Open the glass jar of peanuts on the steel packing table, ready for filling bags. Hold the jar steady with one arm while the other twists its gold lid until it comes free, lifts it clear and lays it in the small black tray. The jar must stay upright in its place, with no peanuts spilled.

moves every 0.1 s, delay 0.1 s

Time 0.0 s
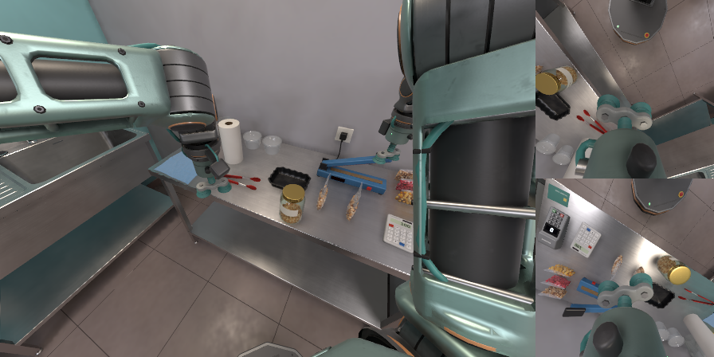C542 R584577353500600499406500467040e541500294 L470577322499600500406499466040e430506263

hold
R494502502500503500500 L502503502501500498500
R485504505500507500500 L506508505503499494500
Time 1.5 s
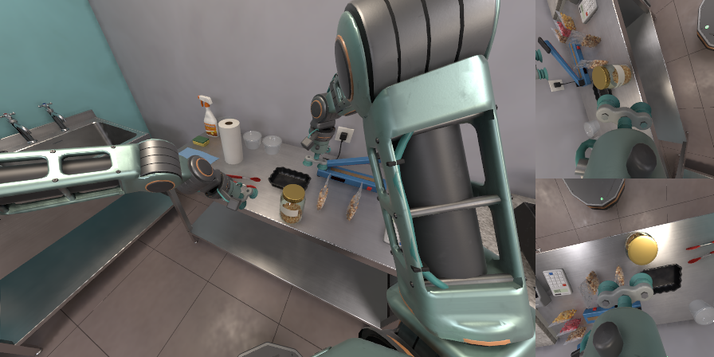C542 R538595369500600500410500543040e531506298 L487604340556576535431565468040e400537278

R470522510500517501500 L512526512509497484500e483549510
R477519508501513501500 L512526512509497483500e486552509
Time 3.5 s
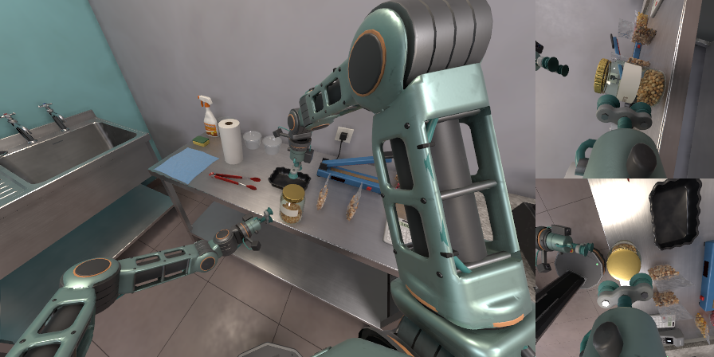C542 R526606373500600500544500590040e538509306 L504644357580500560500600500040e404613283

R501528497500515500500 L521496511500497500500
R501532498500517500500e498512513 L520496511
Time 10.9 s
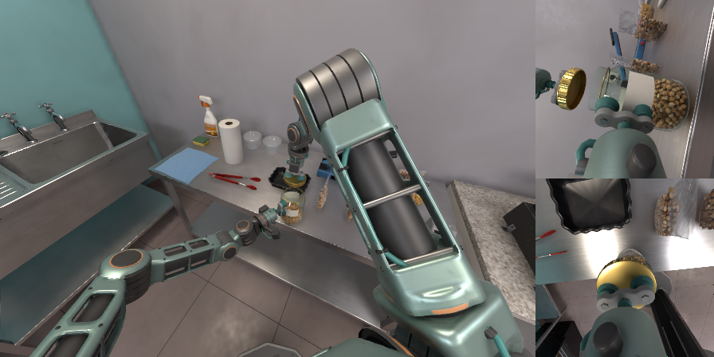C542 R527617385500600502595501469000e526525317 L518642366577501564499600499000e420614289

R506506554503500500500
R506513553
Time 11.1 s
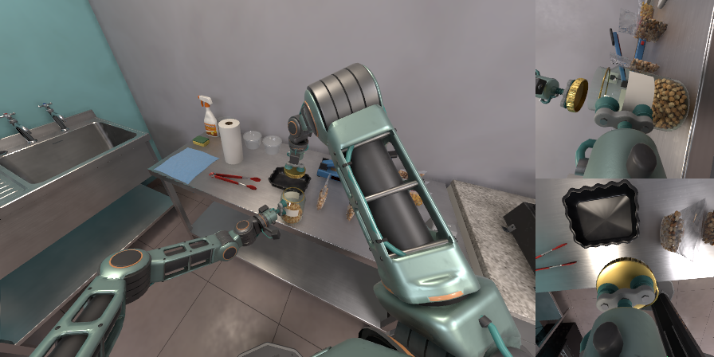C542 R528618397499600504595502469000e532531324 L518642366577501564499600499000e420614289

R504525547503500499500
R504536540503500500500
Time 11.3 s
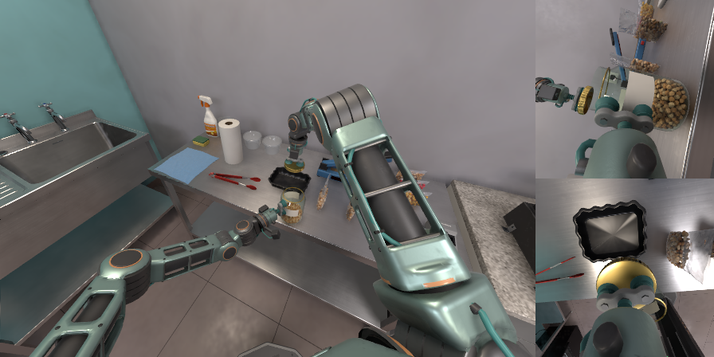C542 R529623407499600505595503469000e537542331 L518642366577501564499600499000e419614289

R502545530
R502549522
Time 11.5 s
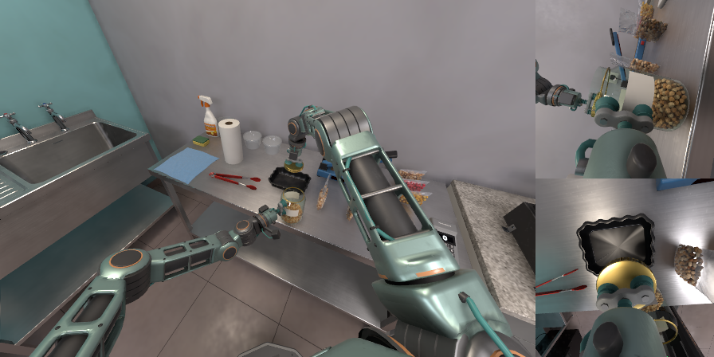C542 R530629413498600506595503469000e539547334 L518642366577501564499600499000e420614289

R501544516
R501533511
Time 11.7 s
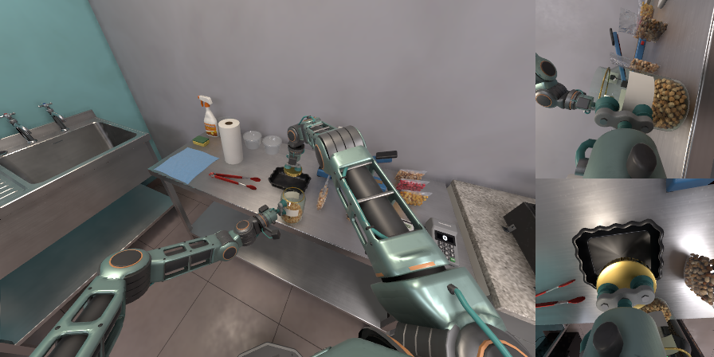C542 R530641418498600506595504468000e543565339 L518642366577501564499600499000e420614289

R500518505
hold
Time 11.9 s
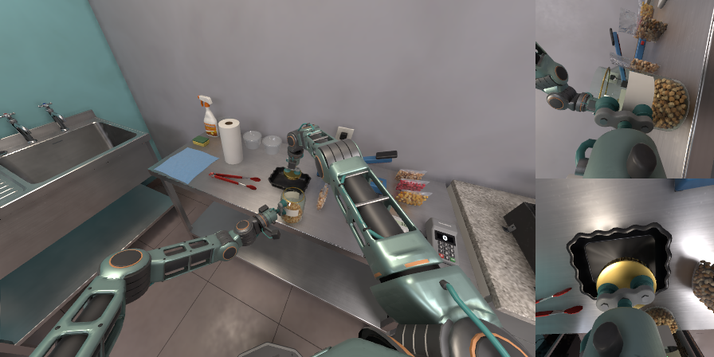C542 R530645419498600506595504469000e544569340 L518642366577501564499600499000e420614289

R500501500
hold
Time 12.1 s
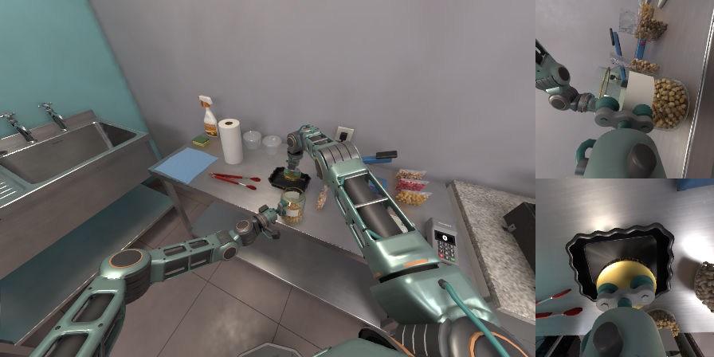C542 R530646419498600507595504469000e544571340 L518642366577501564499600499000e420614289

hold
R501512500
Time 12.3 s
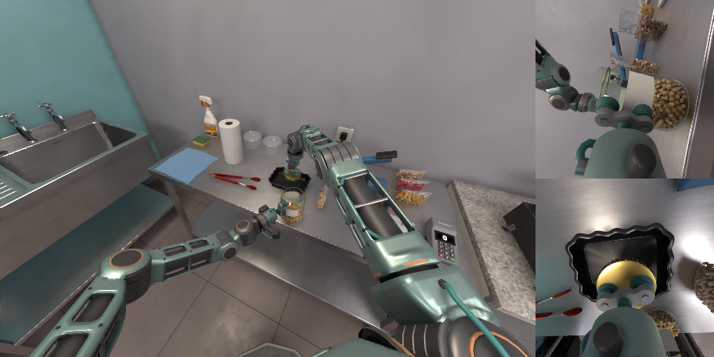C542 R530646419498600507595504469000e545571340 L518642366577501564499600499000e420614289

R501525500
R501531501
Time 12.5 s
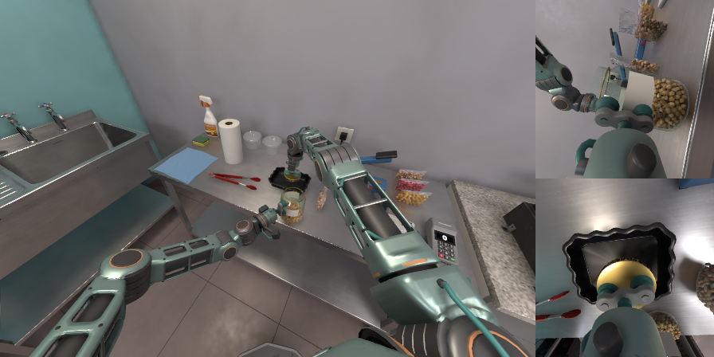C542 R531649419498600507595504469000e545572340 L518642366577501564499600499000e420614289

R501530501
R501524500500500498500
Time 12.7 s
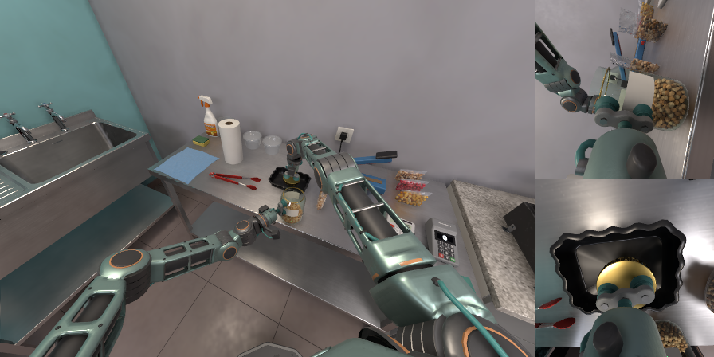C542 R531656419498600507595504469000e545579340 L518642366577501564499600499000e420614289

R501517499
R500513500
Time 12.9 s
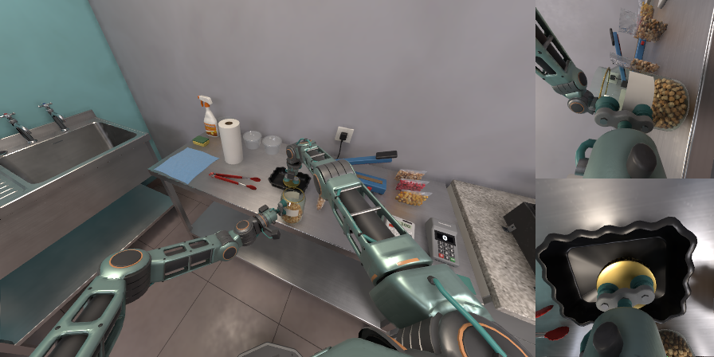C542 R531661419499600507595503469000e546585340 L518642366577501564499600499000e420614289

R501511500
R501506500
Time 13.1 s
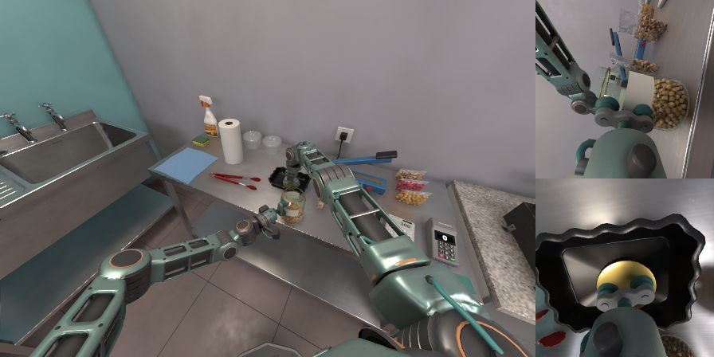C542 R531663419499600507595503469000e546589340 L518642366577501564499600499000e420614289

hold
hold
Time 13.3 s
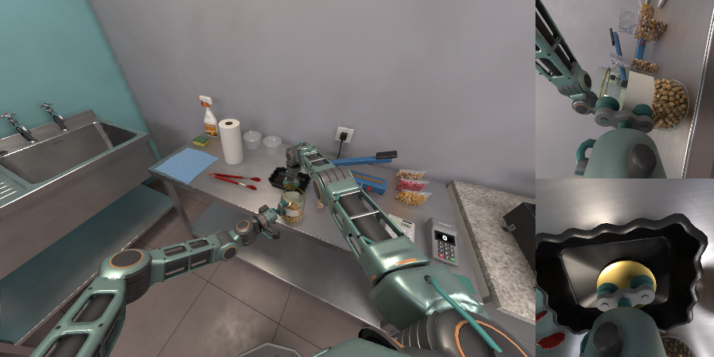C542 R531663419499600507595503469000e546589340 L518642366577501564499600499000e420614289

R501504500500500500530 L499500499501500499530
R501503500 L498500498
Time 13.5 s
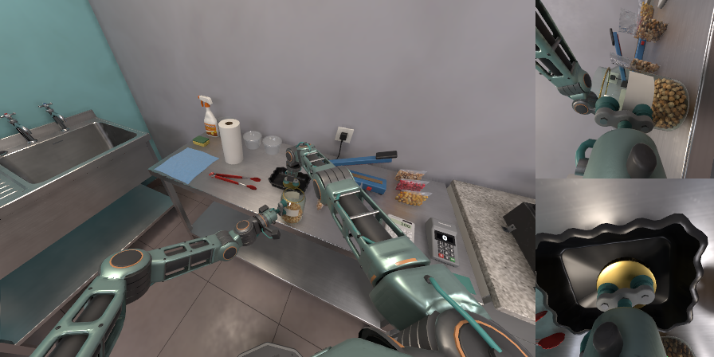C542 R531663419499600507595503469000e546589340 L518642366577501564499600500000e420614289

R500500500 L496500497
R500495500 L494500495
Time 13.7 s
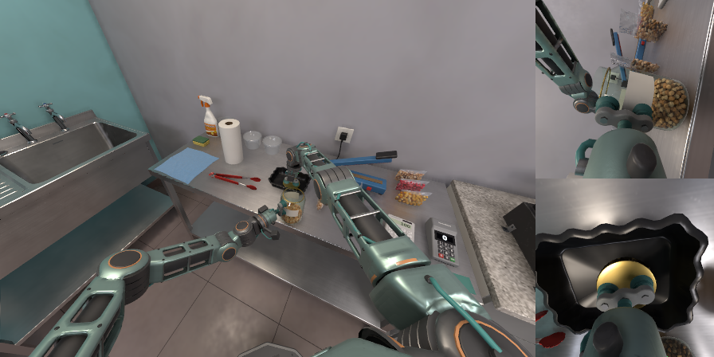C542 R531663419498600506595504468040e547589340 L517641365577500564500600500040e419614289

R500490500 L489500492e486502494
R500485499 L483500487500500500500e480502492
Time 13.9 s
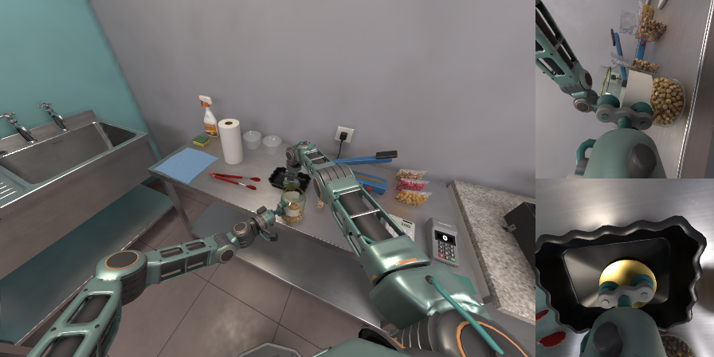C542 R531662419499600506595503468040e546587340 L515642363577500564500600500040e417614288

R500479499 L479500482
R500473499 L476500480
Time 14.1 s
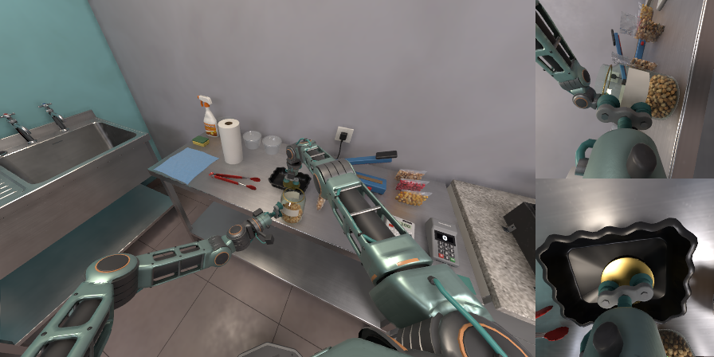C542 R531659419499600507595503468040e545584340 L512642360577500564500600500040e413614286

R500463499 L478500482
R500456498 L482499485
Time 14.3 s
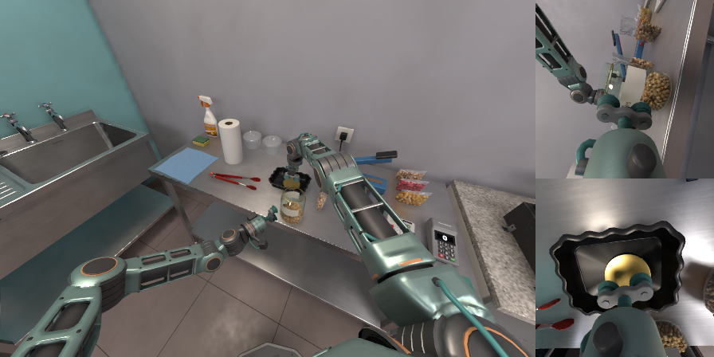C542 R531653419499600507595503468040e545578340 L506642356577500564500600500040e407614284

R500460498e497463496 L489499491
R500470498e499473496
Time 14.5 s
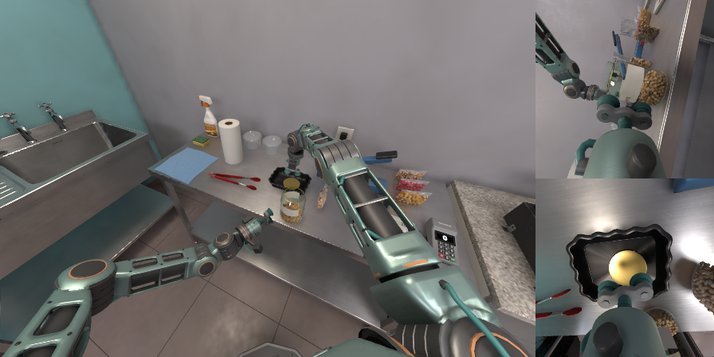C542 R531643419499600507595503469040e544569340 L503642353577500564500600500040e403613282

R500484499e500488498
R501495501500500500500
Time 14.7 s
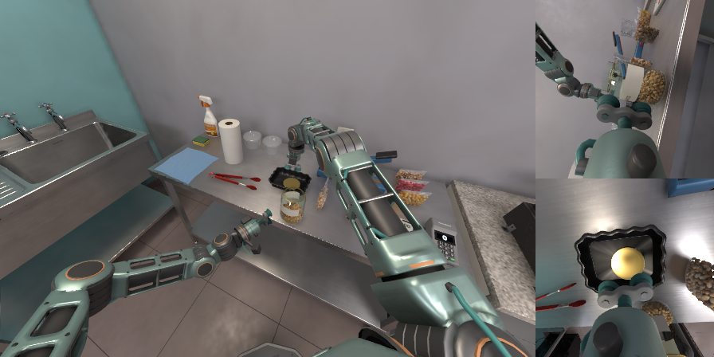C542 R531637419499600507595503468040e544562339 L503641353577500564500600500040e402613282

hold
hold
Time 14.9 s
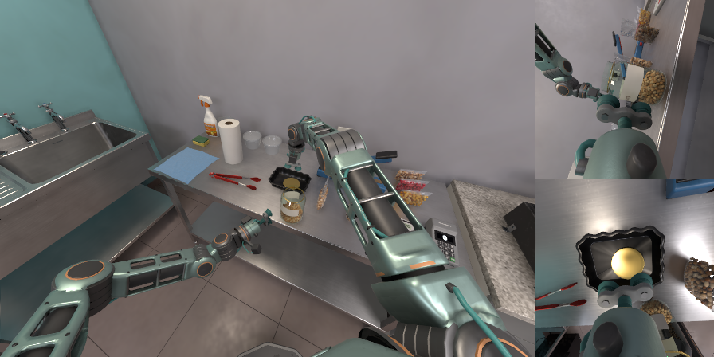C542 R531637419499600507595503469040e543562338 L503641353577500564500600500040e401613281

R500500499
hold
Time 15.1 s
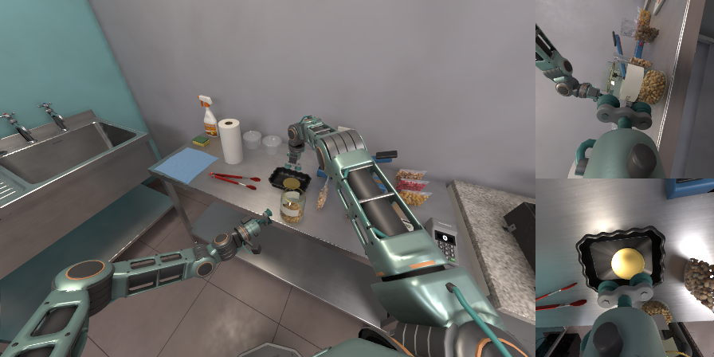C542 R531637419499600507595503469040e544562339 L503641353577500564500600500040e401613282

hold
hold
hold
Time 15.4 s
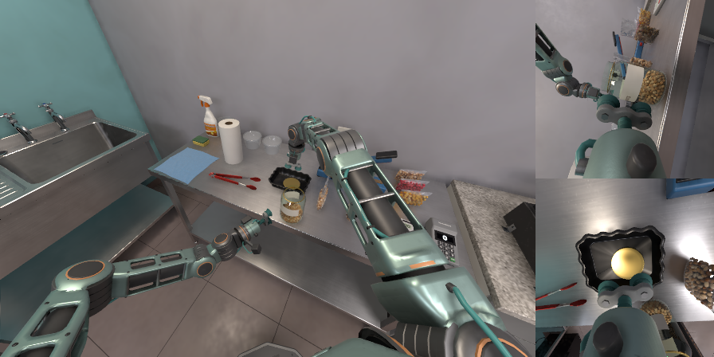C542 R531637419499600507595503469040e544562339 L503641353577500564500600500040e401613282

hold
hold
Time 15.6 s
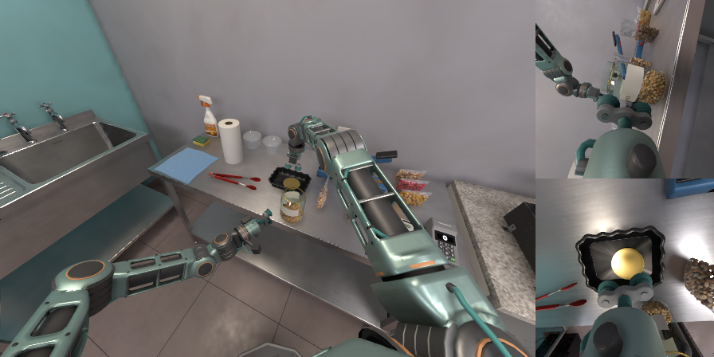C542 R531637419499600507595503469040e544562339 L503641353577500564500600500040e401613281

hold
hold
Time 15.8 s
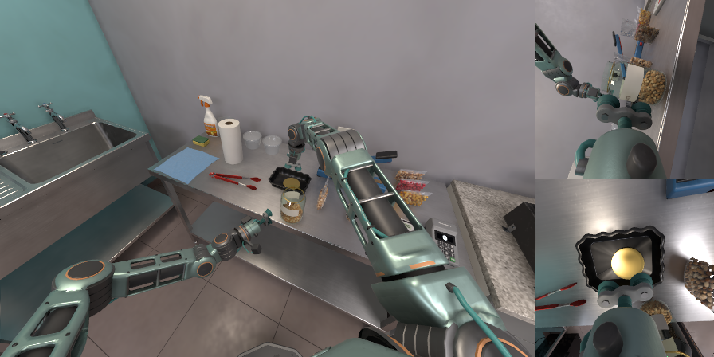C542 R531637419499600507595503469040e544562339 L503641353577500564500600500040e402613282

hold
hold
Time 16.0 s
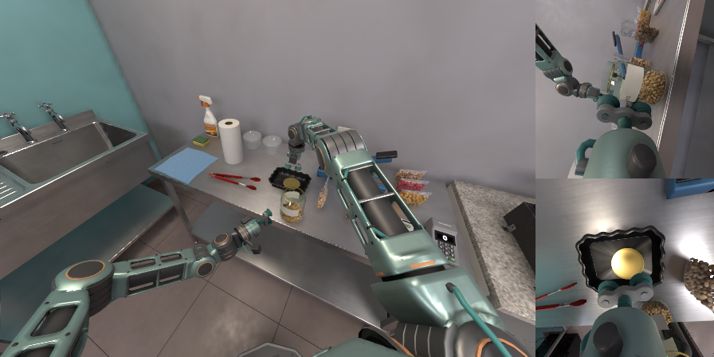C542 R531637419499600507595503469040e544562339 L503641353577500564500600500040e401613282

hold
hold
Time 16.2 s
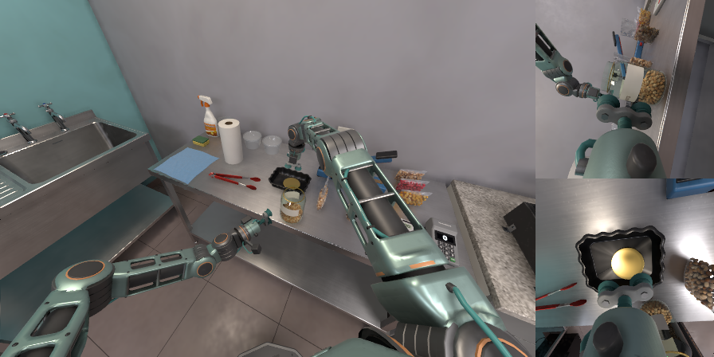C542 R531637419499600507595503469040e544562339 L503641353577500564500600500040e401613282

done
